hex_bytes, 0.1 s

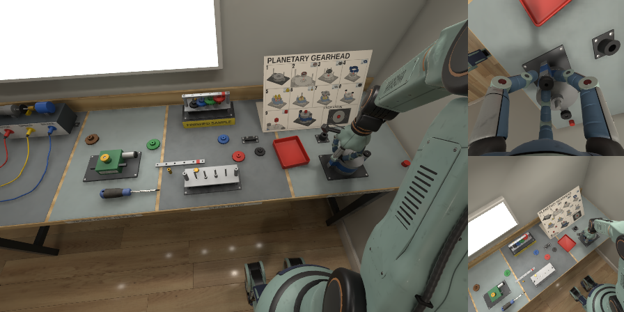R 374 610 389, 1 100 1, 77 -1 64, 31, tips 0 -24 147, 20 12 147, -20 11 147. Base. Head -6 58. Camera 700, 0 85 53, 100 0 0

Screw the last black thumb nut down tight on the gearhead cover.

8008008007FE80F52FC81800800800800800800800800800800800800800800
